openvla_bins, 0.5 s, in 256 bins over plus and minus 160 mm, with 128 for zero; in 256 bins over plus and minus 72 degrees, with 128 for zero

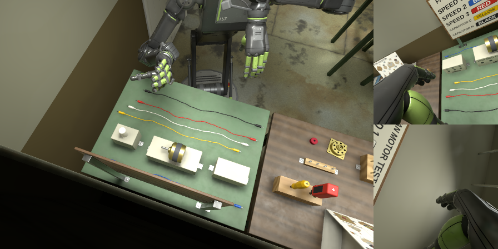R -132 -130 677, -71 48 -52, 70 37 -62, 96, tips 15 -12 123, 21 106 124, 4 106 125, -13 107 122, -28 104 102. L 208 -227 788, -2 37 93, -9 -93 36, 96, tips 15 12 123, 21 -106 124, 4 -106 125, -13 -107 122, -28 -104 102. Base. Camera 1057, 2 -37 -93

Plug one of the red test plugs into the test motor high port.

179 194 244 173 190 92 255 128 128 128 128 128 128 128 128 128 128 128 128 128 128 128 128 128 128 128 128 128 255 128 128 128 128 128 128 128 128 128 128 128 128 128 128 128 128 128 128
